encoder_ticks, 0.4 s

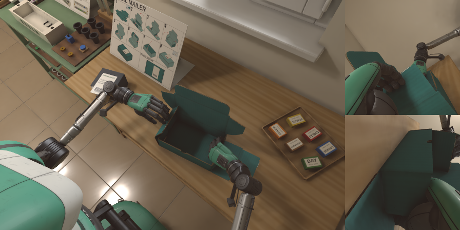R joints 31 30 -21 92 82 -59 -110, 585 -113 21, 69 28 -67, -28 95 10, 0, tips 14 41 124, 20 53 125, 3 54 125, -13 55 122, -28 56 109. L joints 23 26 -3 95 106 -76 -72, 498 119 101, 15 -71 -69, -12 68 -73, 63, tips 15 -8 124, 21 -85 125, 4 -86 125, -13 -86 122, -28 -89 109. Torso joints 204. Base. Camera 257 -258 870, 33 39 -86, 66 -75 -9
2404,2394,1807,3100,2981,1377,796,0,14,41,124,20,53,125,3,54,125,-13,55,122,-28,56,109,2315,2347,2010,3132,3257,1183,1230,63,15,-8,124,21,-85,125,4,-86,125,-13,-86,122,-28,-89,109,204,0,0,2048

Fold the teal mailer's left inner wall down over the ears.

2402,2392,1808,3094,2983,1379,788,0,19,59,117,20,43,120,5,47,121,-12,53,121,-27,54,109,2374,2357,1892,3152,3102,1232,1331,63,15,-7,125,21,-86,126,4,-86,125,-13,-86,122,-28,-89,109,204,0,0,2048
